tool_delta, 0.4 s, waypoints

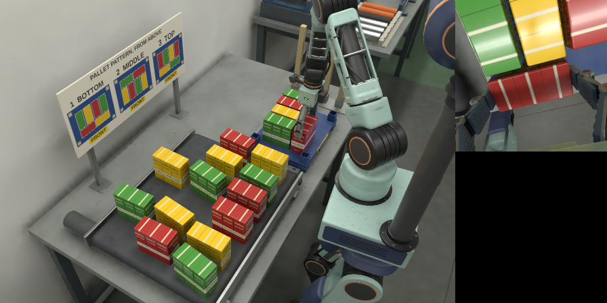R 290 1000 1193, 0 100 0, 51 0 86, 114. Base. Camera 1065, 0 69 73, 100 0 0

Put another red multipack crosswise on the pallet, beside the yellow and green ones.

R500500504500500501510 B500500500
